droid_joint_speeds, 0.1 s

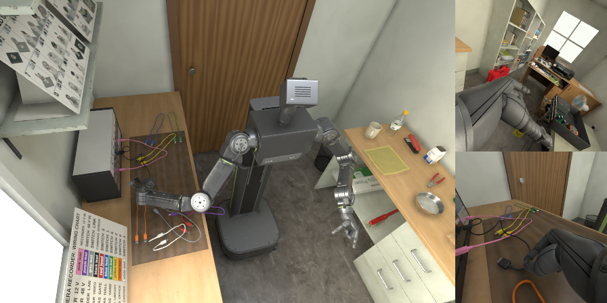R joints 34 30 119 71 -100 -70 144, -77 -659 54, -54 -44 -72, -63 78 0, 0, tips 12 31 104, 15 40 105, 5 37 57, -8 35 51, -18 34 46. L joints -2 47 -21 128 3 -42 125, 501 180 201, 56 -74 -37, -76 -64 11, 61, tips 13 11 103, 13 -88 104, 5 -37 62, -8 -34 56, -18 -32 50. Torso joints 810. Base. Camera 787 -510 1282, -61 22 -76, 25 97 8

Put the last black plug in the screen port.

[0.00, 0.00, 0.00, 0.00, 0.00, 0.00, 0.00, 1.00, 0.000, 0.000, 0.000, 0.000, 0.000, 0.000, 0.000, 0.000, 0.000, 0.000, 0.000, 0.000, 0.000, 0.000, 0.000, 0.00, 0.00, 0.00, 0.00, 0.00, 0.00, 0.00, 0.25, 0.000, 0.000, 0.000, 0.000, 0.000, 0.000, 0.000, 0.000, 0.000, 0.000, 0.000, 0.000, 0.000, 0.000, 0.000, 0.000, 0.000, 0.000, 0.00]
